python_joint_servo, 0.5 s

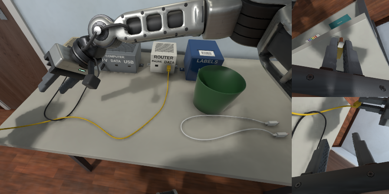R joints 100 9 -102 87 -51 32 -153, 415 189 939, -7 79 -61, -50 50 71, 41. L joints 111 97 -111 116 98 -78 -43, 346 393 860, 15 -24 -96, 88 47 1, 12. Torso joints 315. Base. Head -9 47. Camera 118 -12 1187, 67 -11 -74, -16 -99 0
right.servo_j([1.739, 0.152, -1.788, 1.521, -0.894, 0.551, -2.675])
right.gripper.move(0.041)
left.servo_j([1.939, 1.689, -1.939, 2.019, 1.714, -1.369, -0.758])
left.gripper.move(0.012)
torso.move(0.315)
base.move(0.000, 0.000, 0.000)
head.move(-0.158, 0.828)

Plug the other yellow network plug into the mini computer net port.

right.servo_j([1.740, 0.153, -1.789, 1.523, -0.894, 0.550, -2.674])
left.servo_j([1.921, 1.582, -1.906, 2.009, 1.934, -1.170, -1.398])
left.gripper.move(0.000)
head.move(-0.157, 0.826)
